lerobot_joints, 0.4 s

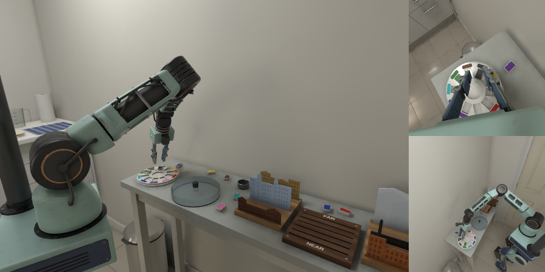R joints -5 63 61 92 125 -39 -13, 412 497 77, -2 43 -90, 100 5 0, 34. Torso joints 366. Base. Camera 59 -591 504, 47 84 -28, 87 -50 -4
{"j1.pos": -5.5, "j2.pos": 62.9, "j3.pos": 61.3, "j4.pos": 92.4, "j5.pos": 125.4, "j6.pos": -38.5, "j7.pos": -12.8, "grip.pos": 25, "t1.pos": 366.5, "forward.pos": 0.0, "left.pos": 0.0, "turn_left.pos": 0.0}

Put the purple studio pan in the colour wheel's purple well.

{"j1.pos": -10.5, "j2.pos": 57.4, "j3.pos": 53.1, "j4.pos": 92.4, "j5.pos": 123.6, "j6.pos": -33.2, "j7.pos": 7.1, "grip.pos": 25, "t1.pos": 366.5, "forward.pos": -0.1, "left.pos": 0.0, "turn_left.pos": 0.0}
